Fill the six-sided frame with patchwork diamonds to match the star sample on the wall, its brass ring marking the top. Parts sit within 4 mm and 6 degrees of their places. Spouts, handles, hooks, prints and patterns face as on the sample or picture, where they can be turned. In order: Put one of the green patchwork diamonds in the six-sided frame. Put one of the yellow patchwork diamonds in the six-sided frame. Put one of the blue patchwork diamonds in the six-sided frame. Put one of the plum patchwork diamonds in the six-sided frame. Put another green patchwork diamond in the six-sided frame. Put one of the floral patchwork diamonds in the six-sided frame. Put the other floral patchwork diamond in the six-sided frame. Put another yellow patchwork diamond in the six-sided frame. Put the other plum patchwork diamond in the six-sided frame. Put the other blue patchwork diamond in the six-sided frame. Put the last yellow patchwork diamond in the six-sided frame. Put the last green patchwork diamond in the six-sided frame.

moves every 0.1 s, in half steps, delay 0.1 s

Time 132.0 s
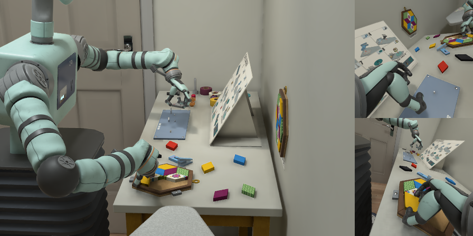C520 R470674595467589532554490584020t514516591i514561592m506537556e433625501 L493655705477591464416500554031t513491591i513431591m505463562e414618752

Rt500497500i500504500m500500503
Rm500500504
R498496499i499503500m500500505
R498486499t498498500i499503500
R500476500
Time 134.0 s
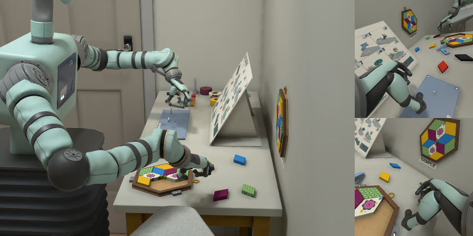C520 R511666581494590544598498518028t513511591i513567592m506536562e439622503 L493655705477591464416500554031t513491591i513431591m505463562e414618752

R556510478499536502500
R551512482499534502500
R544514485498528500500
R530518489498520500500
R517522492500512500500
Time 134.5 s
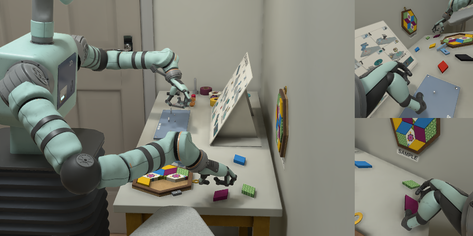C520 R525670577505590544599500488028t513511591i513567592m506536562e444627510 L493655705477591464416500554031t513491591i513431591m505463562e414618752

R505514497
hold
hold
hold
R498506500
R498514500
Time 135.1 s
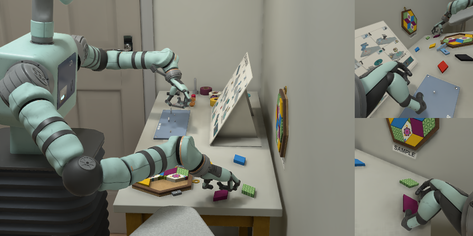C520 R527673576507590543599500484028t513511591i513567592m506536562e444630512 L493655705477591464416500554031t513491591i513431591m505463562e414618752

R498514499
R498512499
R498506499
R498502499
hold
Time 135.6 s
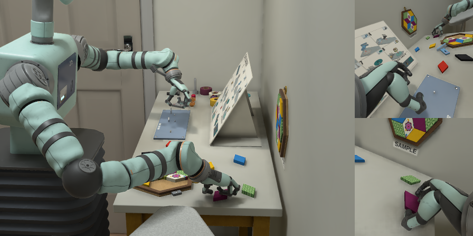C520 R527677576507590543599500484028t513511591i513567592m506536562e444632513 L493655705477591464416500554031t513491591i513431591m505463562e414618752

hold
hold
Rt501506500i501495500
hold
Ri500495500
Ri501495500
